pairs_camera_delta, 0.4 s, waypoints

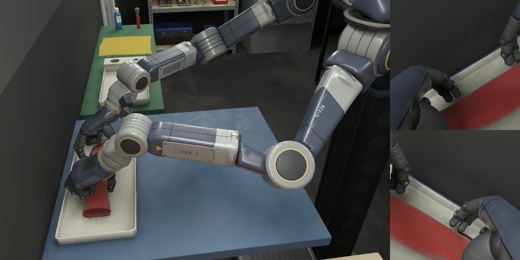R -259 72 961, 4 93 36, -97 11 -19, 54, tips 15 12 124, 24 81 125, 6 81 125, -10 40 66, -21 40 58. L -241 141 856, -4 68 73, 100 -1 6, 53, tips 15 -13 124, 24 -81 125, 6 -81 125, -10 -41 64, -21 -39 59. Base. Camera 630, 0 -83 -56

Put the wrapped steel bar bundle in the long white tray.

R: position x=+0 y=-16 z=-10 grip=+2 thumb thumb_x=+0 thumb_y=-1 thumb_z=+0 index index_x=+0 index_y=+1 index_z=+0 middle middle_x=+0 middle_y=+1 middle_z=+0 ring ring_x=+0 ring_y=+0 ring_z=+0 little little_x=+0 little_y=+0 little_z=+0 | L: position x=+0 y=-16 z=-10 grip=+2 thumb thumb_x=+0 thumb_y=+1 thumb_z=+0 index index_x=+0 index_y=-1 index_z=+0 middle middle_x=+0 middle_y=-1 middle_z=+0 ring ring_x=+0 ring_y=+1 ring_z=+1 little little_x=+0 little_y=+0 little_z=+0 | base forward=+0 left=+0 turn_left=+0.0
